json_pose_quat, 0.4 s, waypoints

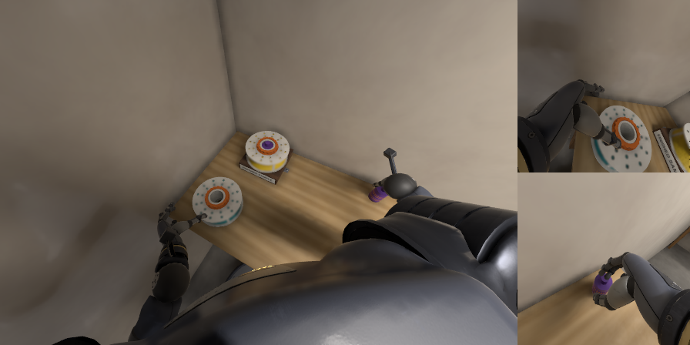R 254 -591 121, 37 -11 -92, -24 -97 2, 37, tips 15 21 125, 24 73 125, 6 73 125, -10 40 66, -21 39 60. L 377 127 173, 65 -53 -54, -60 -80 7, 96, tips 15 12 123, 24 -106 124, 6 -106 125, -10 -40 66, -21 -39 59. Base. Head -20 57. Camera 115 -24 714, 51 -19 -84, -34 -94 0
{"right": {"position": [0.254, -0.591, 0.121], "rotation": [0.032, 0.974, -0.115, 0.195], "gripper": 0.037, "thumb": [0.015, 0.021, 0.125], "index": [0.024, 0.073, 0.125], "middle": [0.006, 0.073, 0.125], "ring": [-0.010, 0.040, 0.066], "little": [-0.021, 0.039, 0.060]}, "left": {"position": [0.377, 0.127, 0.173], "rotation": [0.178, 0.839, -0.262, 0.443], "gripper": 0.096, "thumb": [0.015, 0.012, 0.123], "index": [0.024, -0.106, 0.124], "middle": [0.006, -0.106, 0.125], "ring": [-0.010, -0.040, 0.066], "little": [-0.021, -0.039, 0.059]}, "base": [0.000, 0.000, 0.000], "head": [-0.351, 1.002]}

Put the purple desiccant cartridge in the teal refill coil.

{"right": {"position": [0.237, -0.620, 0.118], "rotation": [0.033, 0.967, -0.147, 0.206], "little": [-0.021, 0.039, 0.059]}, "left": {"position": [0.378, 0.127, 0.173], "index": [0.024, -0.105, 0.124]}}
